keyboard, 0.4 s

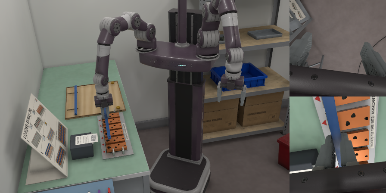R -265 913 1474, 0 100 1, 98 0 19, 16. L 362 738 1275, 0 100 0, 91 0 -42, 94. Base. Camera 1031, -3 48 88, 100 5 0

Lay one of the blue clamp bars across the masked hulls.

R> d11 f39 s15 x7
